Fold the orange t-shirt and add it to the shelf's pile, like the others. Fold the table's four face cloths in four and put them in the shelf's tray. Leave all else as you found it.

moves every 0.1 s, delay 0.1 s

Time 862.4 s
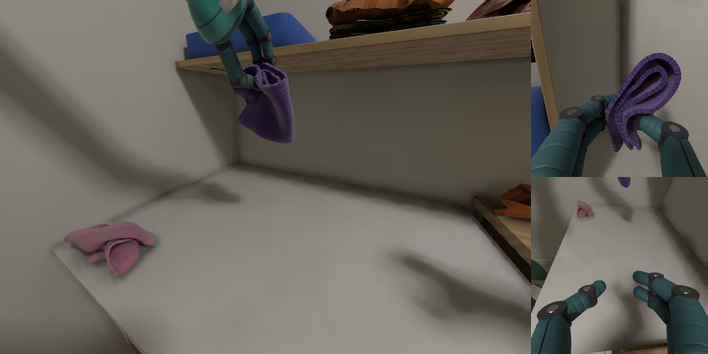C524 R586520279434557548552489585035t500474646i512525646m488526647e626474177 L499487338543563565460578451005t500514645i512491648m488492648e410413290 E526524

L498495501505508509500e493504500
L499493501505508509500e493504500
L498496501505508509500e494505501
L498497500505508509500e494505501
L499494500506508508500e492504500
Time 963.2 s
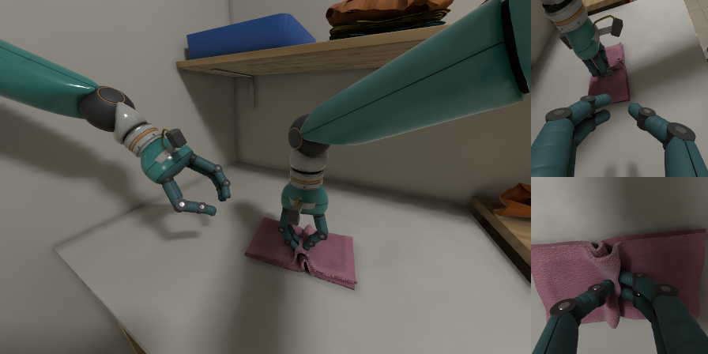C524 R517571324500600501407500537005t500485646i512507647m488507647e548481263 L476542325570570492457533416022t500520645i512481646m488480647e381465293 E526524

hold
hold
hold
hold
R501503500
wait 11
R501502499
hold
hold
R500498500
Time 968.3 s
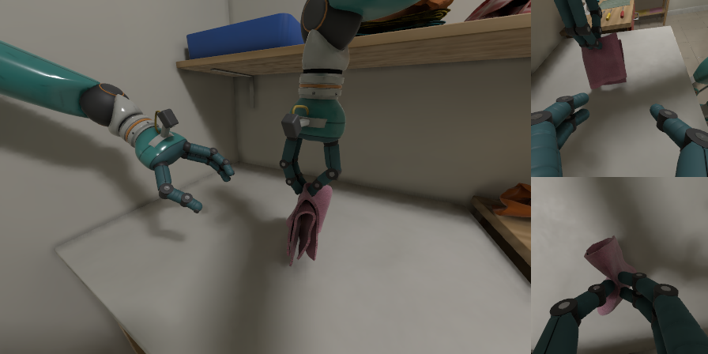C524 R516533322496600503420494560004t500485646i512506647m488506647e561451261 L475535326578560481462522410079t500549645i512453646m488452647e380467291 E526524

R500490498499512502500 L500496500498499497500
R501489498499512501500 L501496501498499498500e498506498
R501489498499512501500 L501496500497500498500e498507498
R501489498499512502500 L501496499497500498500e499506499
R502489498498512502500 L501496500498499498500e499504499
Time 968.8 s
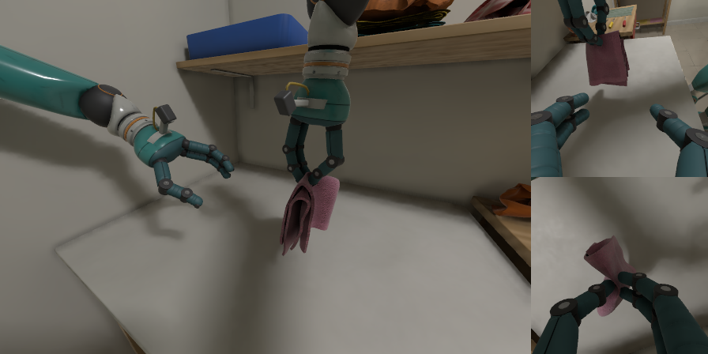C524 R518530320494600503436494577004t500485646i512506647m488506647e563450259 L476535325581555479463520409079t500549645i512453646m488452647e380472290 E526524

R502489498498512502500 L501497500498499498500e498504498
R502490498499511502500 L502496500498499498500e499505499
R502490497499511502500 L502496499497499498500e499505499
R502489497499512501500 L502496499498499497500e499505499
R502489497499512501500 L502496500498499497500e499505499
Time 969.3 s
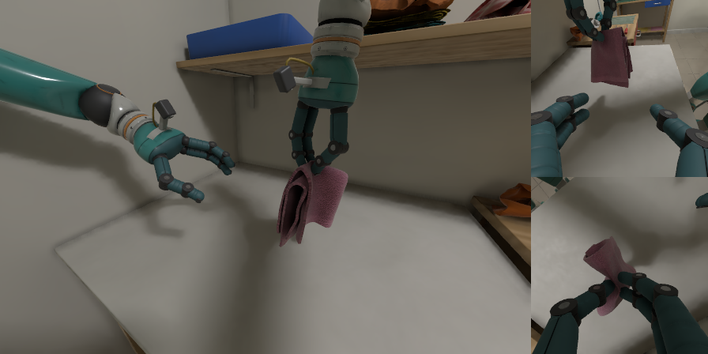C524 R518522319491600502455494589003t500485646i512506647m488506647e565443259 L476530325584551479466517407079t500549645i512452646m488452647e378471290 E526524

R503490497499512502500 L502497500497499498500e499506499
R503491497499511502500 L502496500498499498500
R503491497499511502500 L502496499498500498500
R503490497499512502500 L502496499498500498500e499507498
R503491497499512501500 L503497499498499498500e499509498
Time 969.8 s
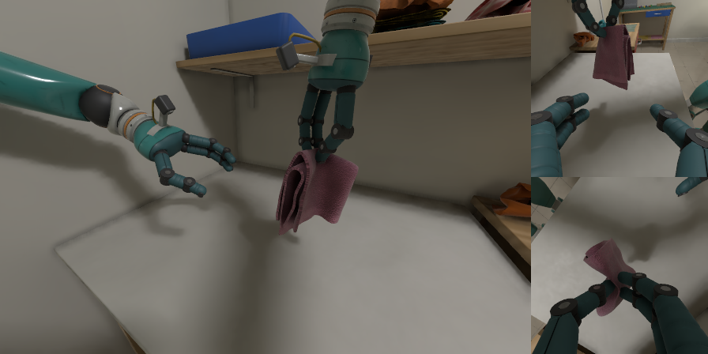C524 R519516318489599502476495597003t500486646i512506647m488506647e568439256 L478528325586547478468515406079t500549645i512452646m488452647e378474289 E526524

R504491497499512501500 L503497499497499498500e499507498
R504492496498512502500 L503497499497499497500
R504491496499511502500 L503496500498499497500
R504493496499511502500e504490495 L503497499498499498500e499508498
R504492496499512502500 L503497499498499498500e499509498
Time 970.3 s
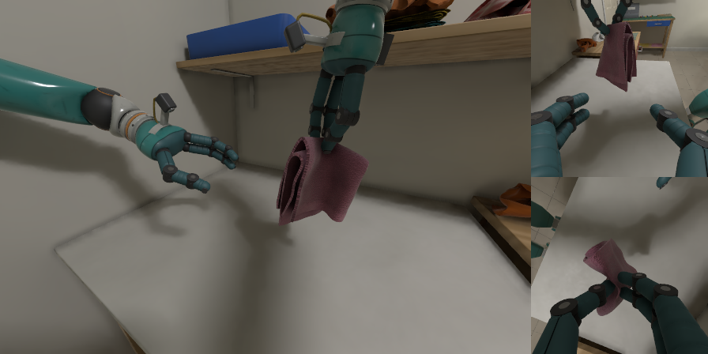C524 R522515315487599503498497600003t500486646i512506647m488506647e571437253 L480529324588542477470512405079t500549645i512452646m488452647e378480288 E526524

R504492496499512502500 L503498498497499498500e500508499
R505493496499512501500 L504496499497499498500
R505493496499511501500 L505497499498500498500e500509498
R505493496499511502500 L505497499498500497500
R504494495499512502500 L504498499498499498500
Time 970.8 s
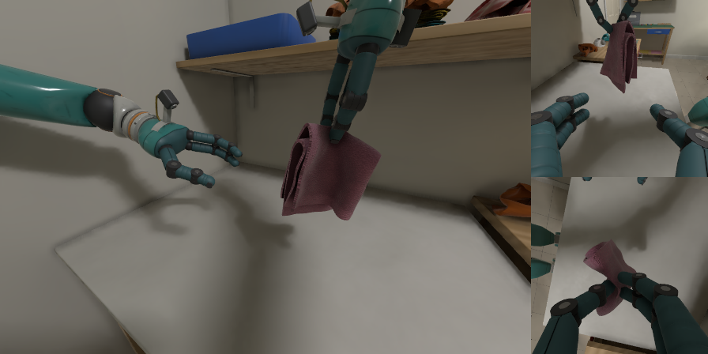C524 R524508313485599504520499598003t500486646i512506647m488506647e573430250 L481524324590537476472508404079t500549645i512452646m488452647e377482287 E526524

R505495495498512502500 L504497499498499498500e500507498
R505494496498512502500 L504497498497499498500e500510498
R505495496499511502500 L504498498497499498500e500510498
R506496495499511501500 L505498499498499498500e501509499
R506494495499512501500 L506497499498499497500e501509498
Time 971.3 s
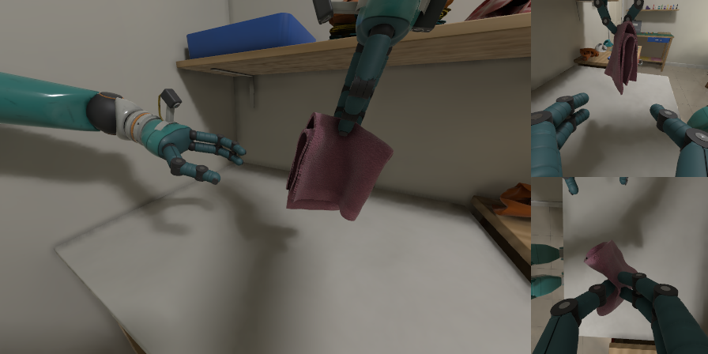C524 R527505311483598505541502591003t500486646i512506647m488506647e577426247 L484522323592532477474505404079t500549645i512452646m488452647e378486287 E526524

R506496495499512502500 L506497498498499497500e502509499
R506497495499512502500 L505498498498499498500e502509499
R506497495499512502500 L505498498498499498500e502510498
R506497495499511502500 L506498498497499498500e502510498
R506498495499510501500 L506498498497500498500e503510499
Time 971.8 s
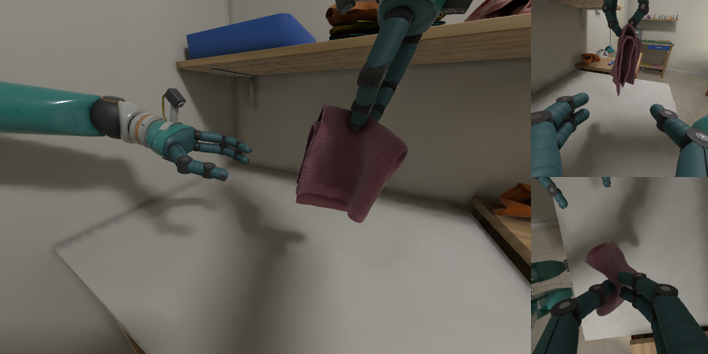C524 R530503308481598508561505579003t500486646i512506647m488506647e580423243 L487521322593527477476502403079t500549645i512452646m488452647e379492286 E526524

R506500495499510501500 L505499498498500498500e502510499
R504499496499508501500 L504498499499499498500e501509498
R503500497499506501500 L503499499e501508498
hold
hold
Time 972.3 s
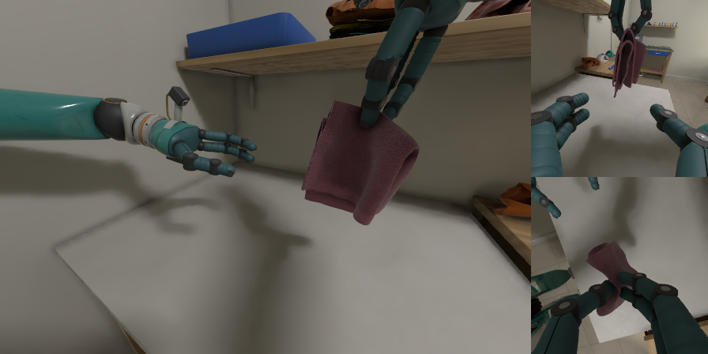C524 R532502306481598509571507571002t500486646i512506647m488506647e581420241 L489520322594524477476500403079t500549645i512452646m488452647e379495285 E526524

L500501500
hold
hold
hold
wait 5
L504500499t500499500i500501500m500501500
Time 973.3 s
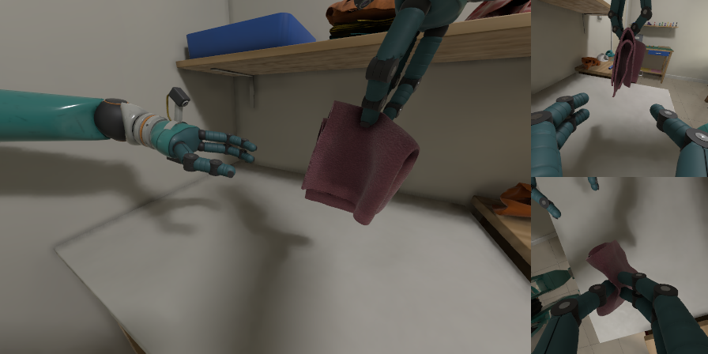C524 R532502307481598509570507571002t500486646i512506647m488506647e581421241 L489520322594524477476500403079t500549645i512452646m488452647e379496285 E526524

L508500498499501499500e506508501
L511499498499502499500e509514502
L514499497500502499500
L516501496500502499500
L517498496500502498500
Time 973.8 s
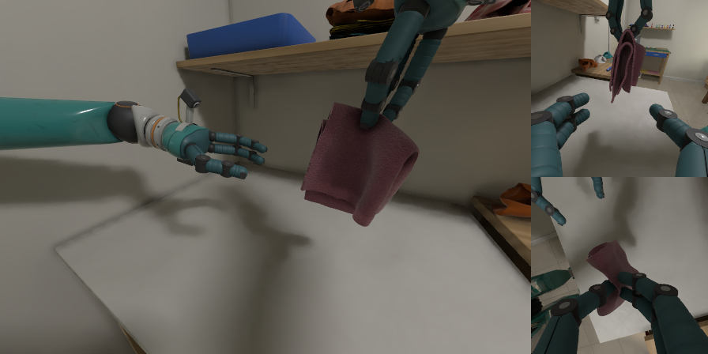C524 R532503307481598509570507571002t500486646i512506647m488506647e581421241 L496520320594523474474500404078t500548645i512453646m488453647e384501287 E526524

L517499495499502498500
L517500495499502499500
L517500495500503499500
L517500495500503499500
L517500495499502499500
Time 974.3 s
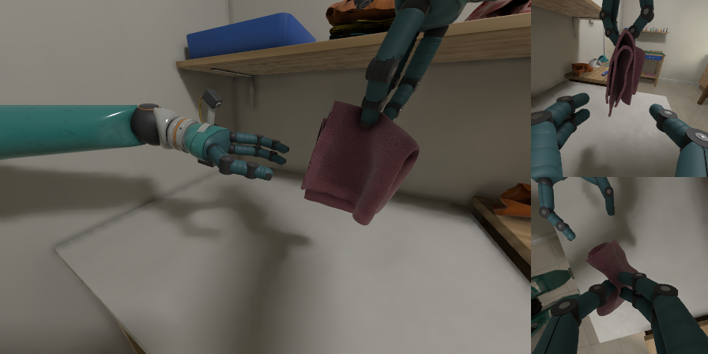C524 R532502307481598509570507571002t500486646i512506647m488506647e581421241 L505520317593520469469500405078t500548645i512453646m488453647e391505290 E526524

L517500494499502499500
L517500494
L517501494500501499500
L517501493500502499500
L516501494e511501506
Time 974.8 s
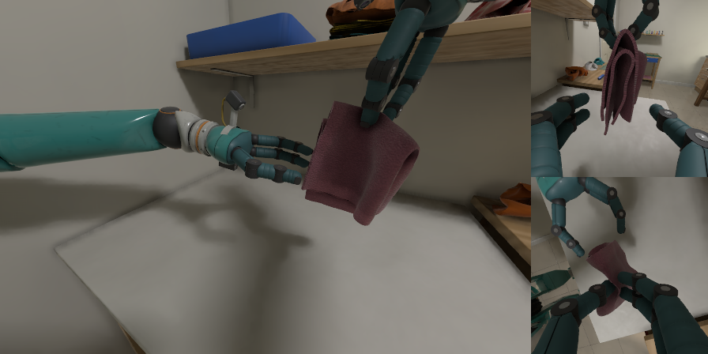C524 R532502307481598509570507571002t500486646i512506647m488506647e581421241 L514520314592518466466499406078t500548645i512453646m488453647e397508293 E526524

L515500494500501500500e510499506
L514500494500502500500
L511501495
L508501496500501499500
L504500498
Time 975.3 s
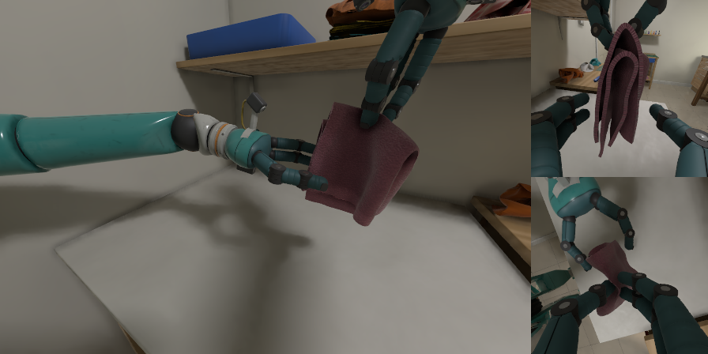C524 R533506306481598509571507570002t500486646i512506647m488506647e582424240 L522523310591517463463500407078t500548645i512453646m488453647e403512295 E526524

L501500500500500500500
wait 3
Lt500497500i500505500m500504500
Lt500496500m500505500
Lt500496500i500505500m500505500
Lt500497500i500505500m500505500
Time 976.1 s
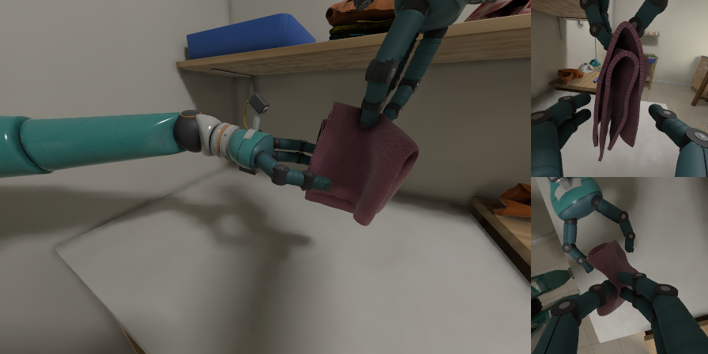C524 R532503307481598509570507571002t500486646i512506647m488506647e581421241 L521521311592517464463500407072t500546645i512457646m488456647e403509295 E526524

Lt500496500i500505500m500505500
Lt500495500i500505500m500505500
Lt500495500i500505500m500505500
Lt500495500i500505500m500505500
Lt500495500i500505500m500505500
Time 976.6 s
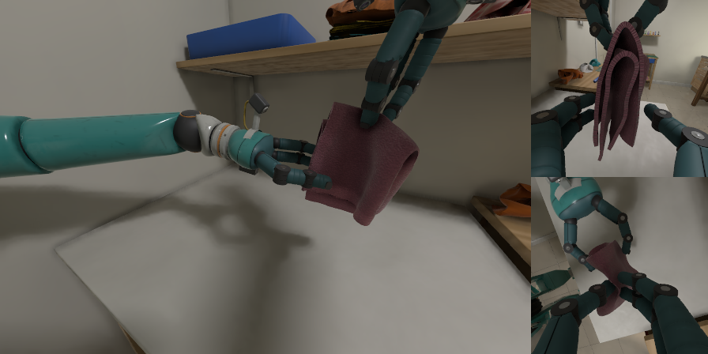C524 R532503307481598509570507571002t500486646i512506647m488506647e581421241 L521521311592517464463500407059t500540645i512463646m488463647e403509295 E526524

Lt500495500i500505500m500505500
Lt500495500i500505500m500505500
Lt500495500i500505500m500505500
Lt500495500i500505500m500505500
Lt500495500i500505500m500505500
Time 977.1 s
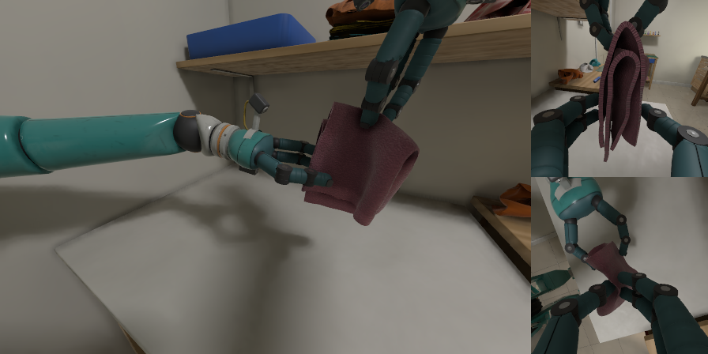C524 R532503307481598509570507571002t500486646i512506647m488506647e581421241 L521521311592517464463500407045t500532645i512470646m488470647e403509295 E526524

Lt500495500i500505500m500505500
Lt500495500i500505500m500505500
Lt500495500i500505500m500505500
Lt500495500i500505500m500505500
Lt500495500i500505500m500505500
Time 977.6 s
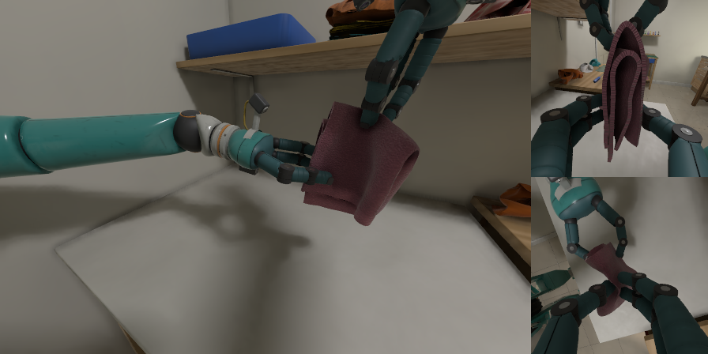C524 R532503307481598509570507571002t500486646i512506647m488506647e581421241 L521521311592517464463500407031t500525645i512477646m488477647e403509295 E526524

Lt500495500i500505500m500505500
Lt500495500i500505500m500505500
Lt500495500i500505500m500505500
Lt500495500i500505500m500505500
Lt500495500i500505500m500505500
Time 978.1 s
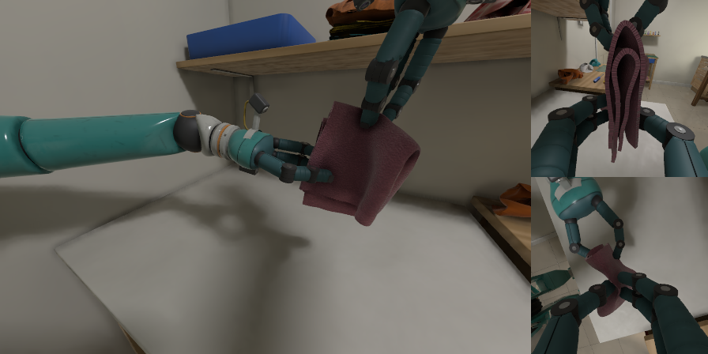C524 R532503307481598509570507571002t500486646i512506647m488506647e581421241 L521521311592517464463500407017t500518645i512484647m488483647e403509295 E526524

Lt500495500i500505500m500506500
Lt500495500i500505500m500506500
Lt500495500i500506500m500506500
Lt500494499i500507499m500507499
Lt500498499i500508499m500508499
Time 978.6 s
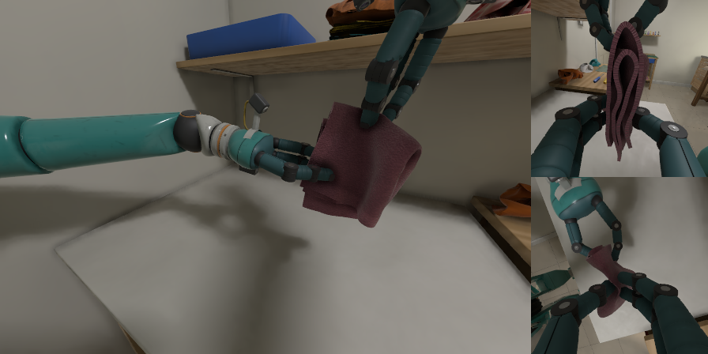C524 R532503307481598509570507571002t500486646i512506647m488506647e581421241 L521521311592517464463500407008t500514647i512488648m488488648e403509295 E526524

Li500508499m500509499
Li500509499
Li500509498m500510498
Lt500494498i500506497m500506497
Lt500489496i500508496m500509496
Lt500485494i500511494m500511494
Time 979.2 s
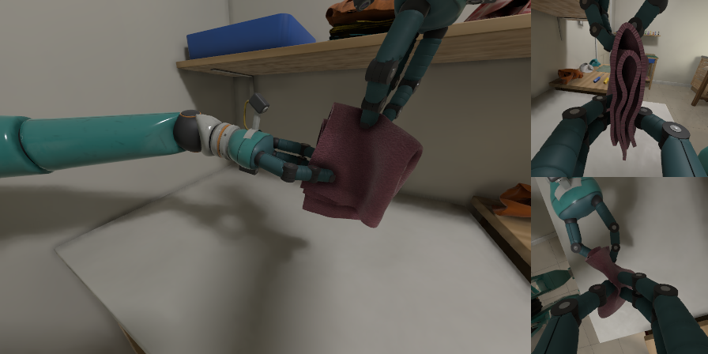C524 R532503307481598509570507571002t500486646i512506647m488506647e581421241 L521521311592517464463500407006t500516646i512493648m488493648e403509295 E526524

Lt500484493i500512494m500513494
Lt500484494
hold
hold
hold
Li500512495
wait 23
Rt500507497i500496498m500495497
Rt500499499i500506500m500505499
Rt500490500i500516500m500516500
Rt500487500i500519500m500519500
Rt500488500m500517500
Rt500494500m500509500
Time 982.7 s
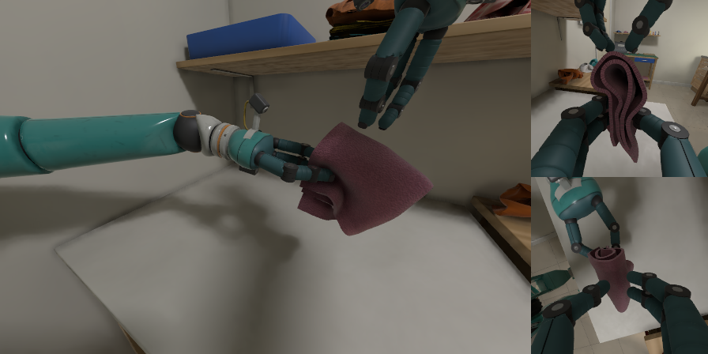C524 R532503307481598509570507571030t500475645i512522647m488522647e581421241 L521521311592517464463500407005t500515646i512493648m488493648e403509295 E526524

Rm500503500
Ri500501500
hold
hold
hold
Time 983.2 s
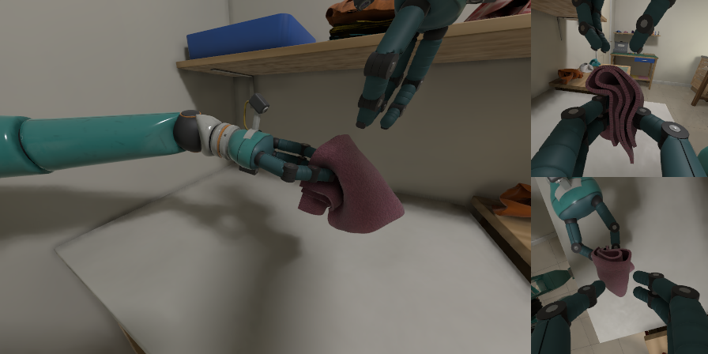C524 R532503307481598509570507571035t500473645i512526647m488526647e581421241 L521521311592517464463500407005t500515646i512493648m488493648e403509295 E526524

hold
hold
hold
hold
hold
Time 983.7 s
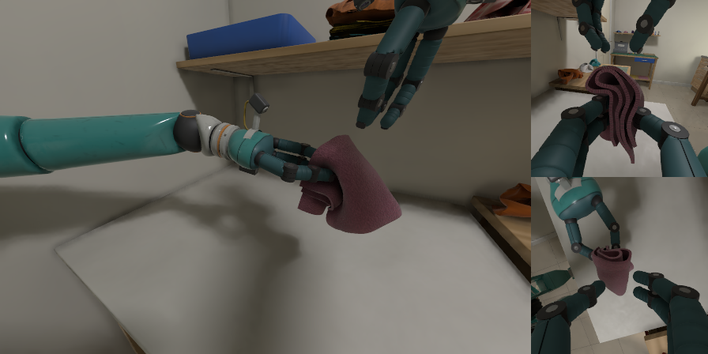C524 R532503307481598509570507571035t500473645i512526647m488526647e581421241 L521521311592517464463500407005t500515646i512493648m488493648e403509295 E526524

R501492499
R503484498501500501500
R506476497501501502500
R508474495501501502500
R511480494502499503500
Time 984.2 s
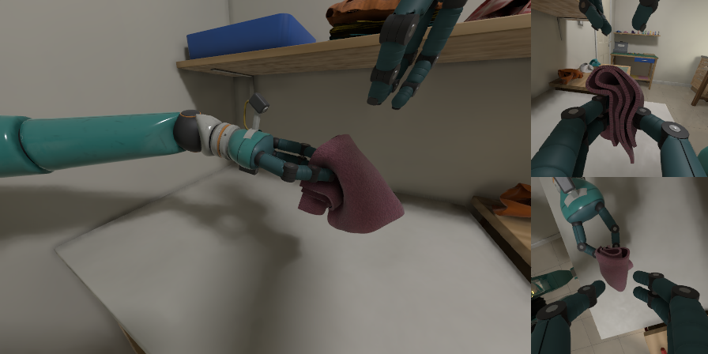C524 R535493305479597510571508570035t500473645i512526647m488525647e584418236 L522520311592517464463500407005t500515646i512493648m488493648e403509295 E526524

R514489493503498504500e516496483
R519497490505498505500
R522500486507496507500
R527504483507495508500
R530506482508496508500
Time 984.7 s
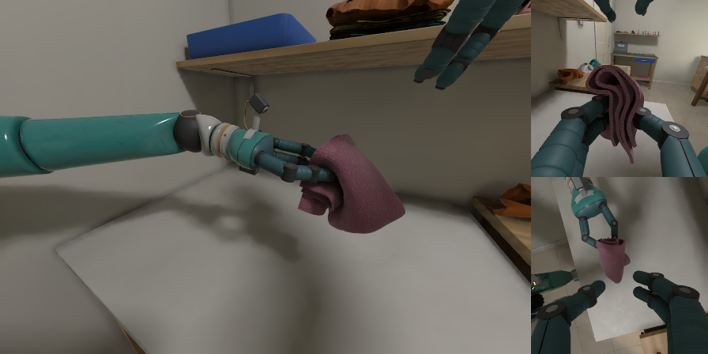C524 R545491299468593519566508575035t500473645i512526647m488525647e599420223 L522521311592517464463500407005t500515646i512493648m488493648e403509295 E526524

R531507481508496507500
R531507481507495507500e529517464
R530508482507495508500
R528509484508496508500
R526511486508497506500
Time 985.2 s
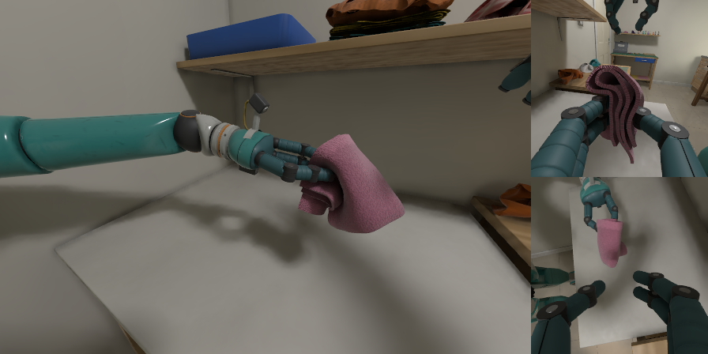C524 R562497289452583529559505581035t500473645i512526647m488525647e615434203 L522523310591517463463500407005t500515646i512493648m488493648e404512295 E526524

R525512487508497505500
R523514489508497505500
R522517490508498505500
R522520490508498505500
R522523491508498505500
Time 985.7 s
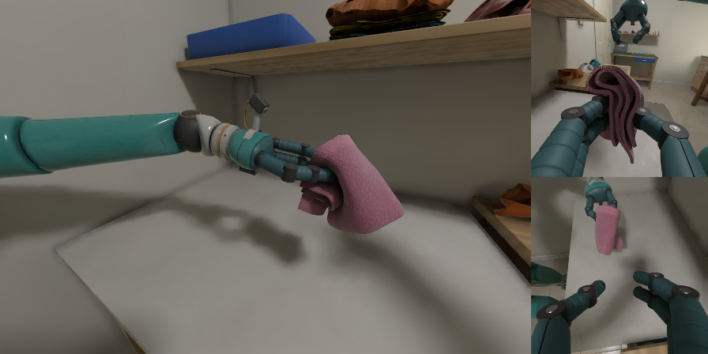C524 R574505283443572539555498584035t500473645i512526647m488525647e622445189 L522523310591517463463500407005t500515646i512493648m488493648e404512295 E526524

R522525492508498505500
R521526493508498504500
R519527494507498504500
R516525495506498504500
R513521496506498503500e504522494
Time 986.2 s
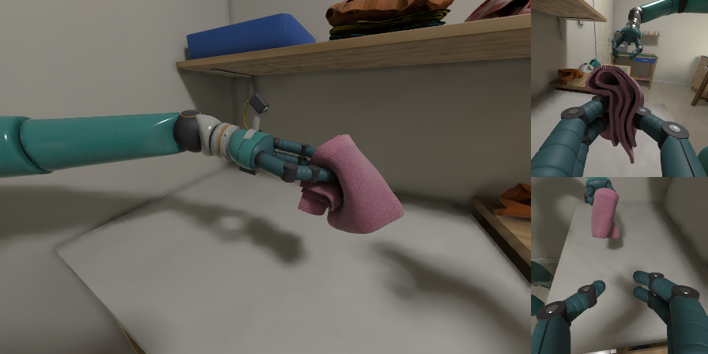C524 R585519280435561546552491585035t500473645i512526647m488525647e625456183 L522523310591517463463500407005t500515646i512493648m488493648e404512295 E526524

R509516497504499502500e503521494
R505509498502500501500
hold
hold
hold
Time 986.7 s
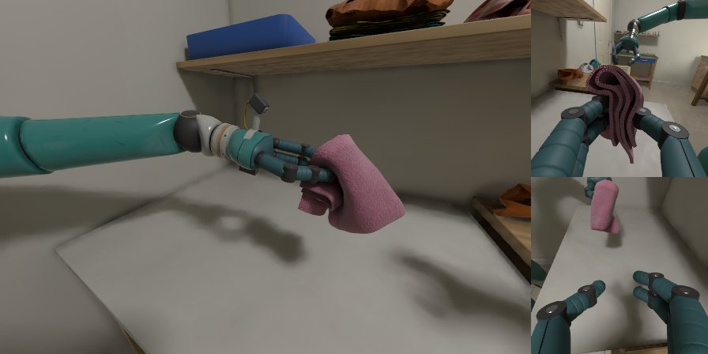C524 R587523279434557548552489585035t500473645i512526647m488525647e626461181 L522524310591517463463500407005t500515646i512493648m488493648e404512295 E526524

hold
hold
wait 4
L499499501502499501500
L497499503504498503500
L496498505506497505500
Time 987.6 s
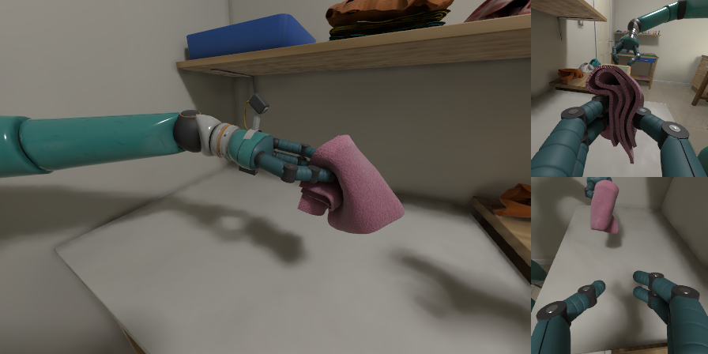C524 R587523279434557548552489585035t500473645i512526647m488525647e626461181 L522523311592519465464501407005t500515646i512493648m488493648e402511296 E526524

L495497506507497506500
L494495507508496507500
L494495507509496507500
L494495507509496507500
L494494508509495507500
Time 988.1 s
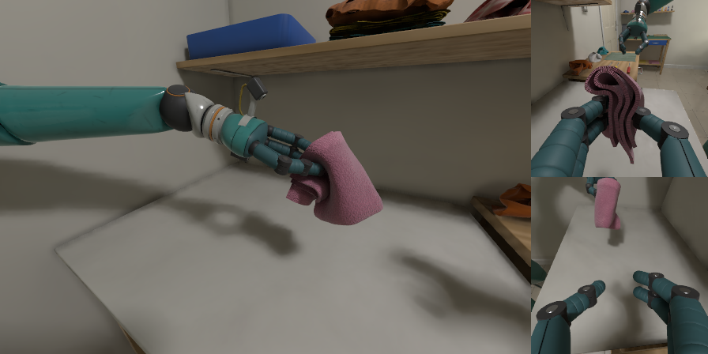C524 R587523279434557548552489585035t500473645i512526647m488525647e626461181 L519522314590534475469511405005t500515646i512492648m488493648e398499298 E526524

L493493508510495508500
L494493507510496508500
L494493507510496507500
L494493508509496507500e496471504
L494493508509496508500
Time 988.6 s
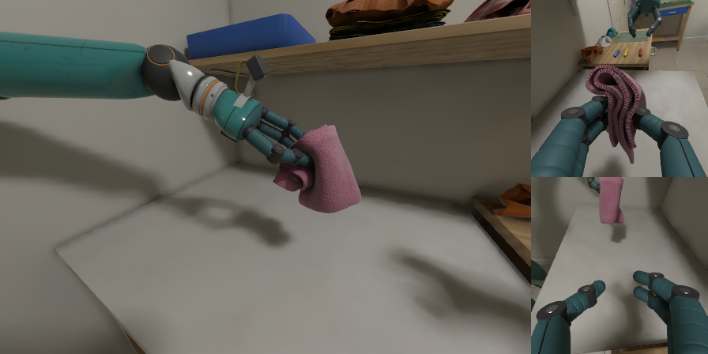C524 R587523279434557548552489585035t500473645i512526647m488525647e626461181 L516518319586550490475525406005t500515646i512492648m488493648e394484301 E526524

L494493507510496508500
L494492507510495507500
L494492507509495507500
L494492507509496508500
L494492507510496508500
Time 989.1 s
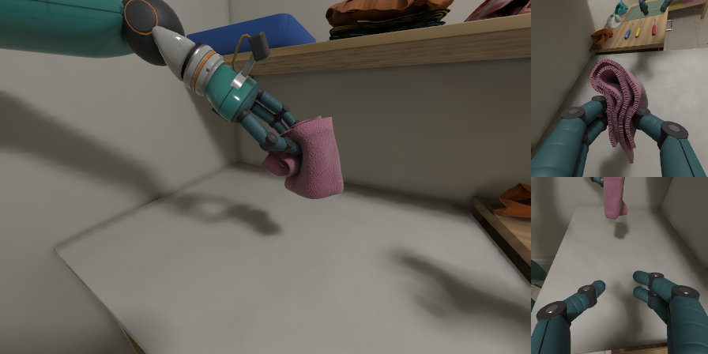C524 R587523279434557548552489585035t500473645i512526647m488525647e626461181 L512514323578562507479538410005t500515646i512492648m488493648e394472302 E526524

L494490508510495507500
L493489509510495506500
L493488509511496506500
L493487509511496506500
L493485509510495506500
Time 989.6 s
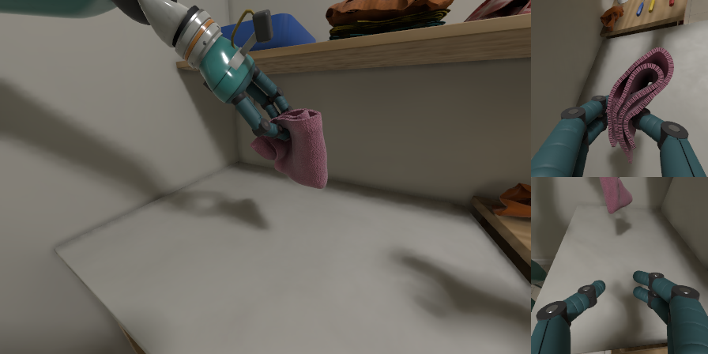C524 R587523279434557548552489585035t500473645i512526647m488525647e626461181 L508509328569568527480553417005t500514646i512492648m488493648e394467302 E526524

L493485510510495506500
L493485510511496506500
L493485509511496506500
L494485508510495506500
L495486507510495506500
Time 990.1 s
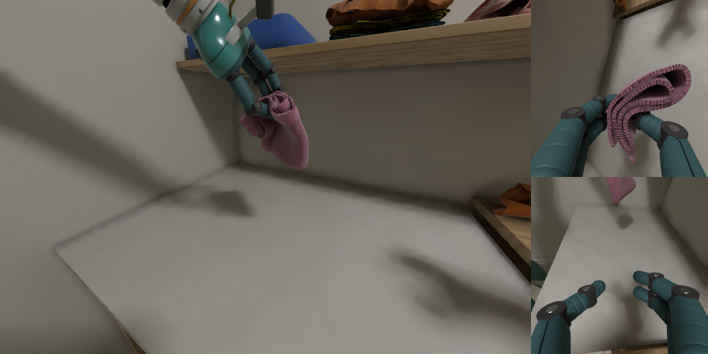C524 R587523279434557548552489585035t500473645i512526647m488525647e626461181 L504500334558567546481566427004t500514646i512492648m488493649e396463303 E526524

L495488506511496506500
L495489505510496506500
L496490504510496506500
L497491503510496507500
L498493502508501508500
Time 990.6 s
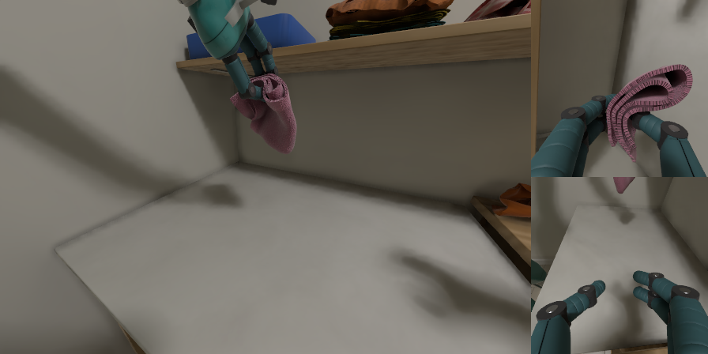C524 R587523279434557548552489585035t500473645i512526647m488525647e626461181 L501494337546563563478577440004t500514646i512492648m488493649e400461305 E526524

L498494501506506508500t500487495
L497494501506507508500
L497494501505508508500
L497494501505508509500
L498494501505508509500
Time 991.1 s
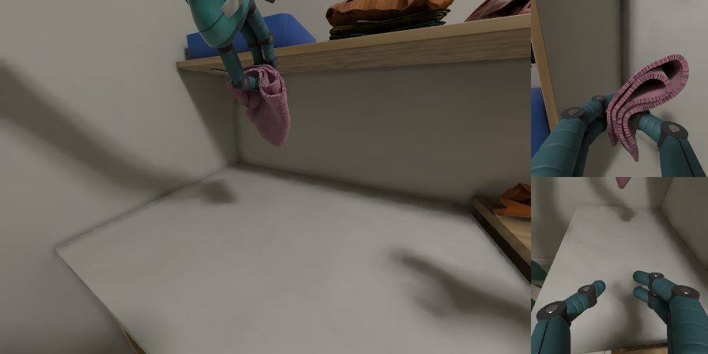C524 R587523279434557548552489585035t500473645i512526647m488525647e626461181 L500490338543562565460578452004t500514646i512492648m488493649e400458304 E526524

L498495501505508509500
L498495501505508509500
L498495500505508508500e498491497
L498495500505508508500
L498496501505508509500
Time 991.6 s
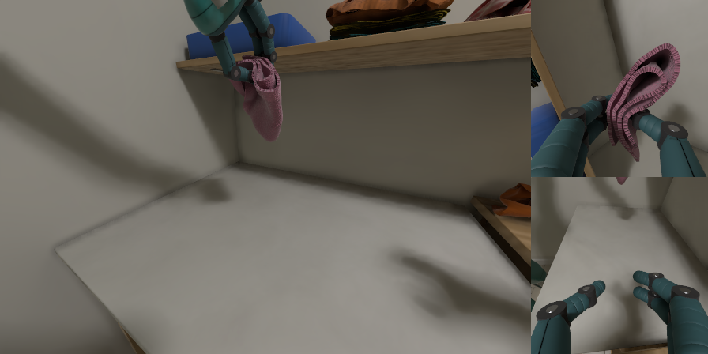C524 R587520280433557548552489585035t500473645i512526647m488525647e626458182 L498485339543563565442574467004t500514646i512492648m488493648e398451303 E526524

L499496501505508509500
L499496500505508509500
L498496500505508509500
L498496501505508508500
L498496501505508508500
